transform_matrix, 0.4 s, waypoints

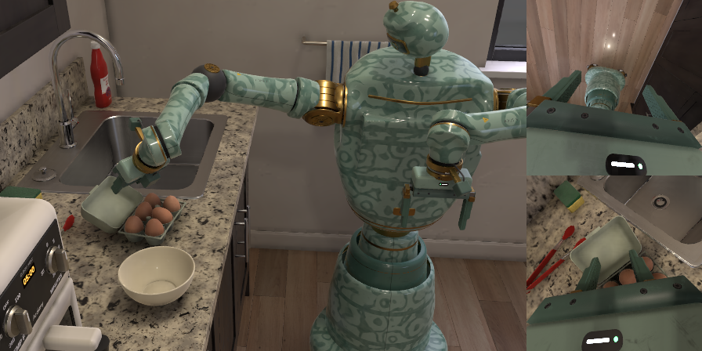R 396 -689 118, -41 -55 -73, -80 60 0, 52. L 475 -6 104, 0 0 -100, 0 -100 0, 110. Camera 1485 -290 781, -86 -7 -50, -8 100 0
right matrix: -0.439 -0.802 -0.405 0.396 -0.585 0.597 -0.549 -0.689 0.682 -0.004 -0.731 0.118; gripper: 0.052
left matrix: 1.000 0.001 -0.002 0.475 0.001 -1.000 0.000 -0.006 -0.002 0.000 -1.000 0.104; gripper: 0.110

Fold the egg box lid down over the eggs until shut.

right matrix: -0.395 -0.919 -0.006 0.374 -0.844 0.365 -0.392 -0.743 0.362 -0.150 -0.920 0.126
left matrix: 1.000 0.001 -0.001 0.475 0.001 -1.000 0.001 -0.006 -0.001 -0.001 -1.000 0.104
